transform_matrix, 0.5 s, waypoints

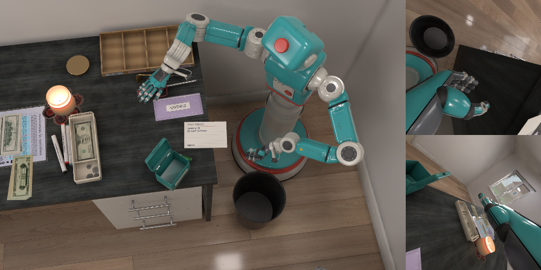R 443 -292 931, 33 -3 -94, 94 -8 33, 21, tips 37 68 49, 18 97 62, 3 101 68, -11 96 64, -27 82 55. L 347 33 701, 53 -84 -7, -11 -15 98, 30, tips 9 -11 82, 14 -51 83, 3 -51 83, -8 -52 80, -19 -53 72. Camera 912 260 2253, -31 -24 -92, -61 79 0
right matrix: 0.086 0.940 0.330 0.443 0.996 -0.081 -0.029 -0.292 0.000 0.331 -0.944 0.931; gripper: 0.021; thumb: 0.037 0.068 0.049; index: 0.018 0.097 0.062; middle: 0.003 0.101 0.068; ring: -0.011 0.096 0.064; little: -0.027 0.082 0.055
left matrix: 0.840 -0.112 0.531 0.347 0.514 -0.147 -0.845 0.033 0.173 0.983 -0.066 0.701; gripper: 0.030; thumb: 0.009 -0.011 0.082; index: 0.014 -0.051 0.083; middle: 0.003 -0.051 0.083; ring: -0.008 -0.052 0.080; little: -0.019 -0.053 0.072

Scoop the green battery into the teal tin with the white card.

right matrix: 0.086 0.940 0.330 0.444 0.996 -0.081 -0.029 -0.291 0.000 0.331 -0.944 0.982; middle: 0.003 0.101 0.067; little: -0.027 0.082 0.056
left matrix: 0.840 -0.112 0.531 0.347 0.514 -0.148 -0.845 0.033 0.173 0.983 -0.067 0.751
